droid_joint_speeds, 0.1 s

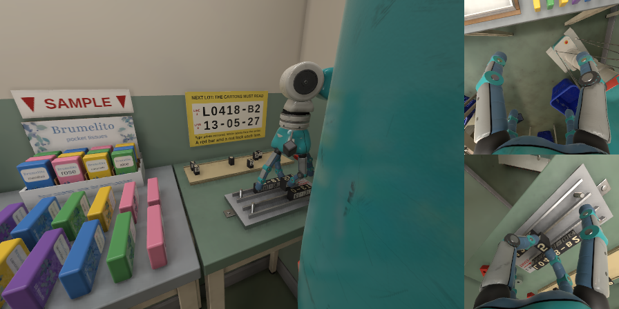R joints -33 66 22 138 69 -95 62, 195 -461 74, 0 1 -100, 82 -58 0, 16, tips 0 -15 122, 76 0 122, 0 15 121, -77 0 121. L joints 89 55 -49 111 -71 110 -10, 377 179 345, 0 0 -100, 0 -100 0, 126, tips 0 73 123, 73 0 123, 0 -73 123, -73 0 123. Torso joints 502. Base. Head -60 22. Camera 123 -80 284, 47 -80 -37, -86 -51 0

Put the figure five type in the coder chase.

[-0.07, -0.03, 0.04, 0.05, -0.02, 0.00, -0.01, 0.99, 0.000, 0.000, 0.000, 0.000, 0.000, 0.000, 0.000, 0.000, 0.000, 0.000, 0.000, 0.000, 0.00, 0.00, 0.00, 0.00, 0.00, 0.00, 0.00, 0.00, 0.000, 0.000, 0.000, 0.000, 0.000, 0.000, 0.000, 0.000, 0.000, 0.000, 0.000, 0.000, 0.000, 0.000, 0.000, 0.00, 0.00, 0.00]
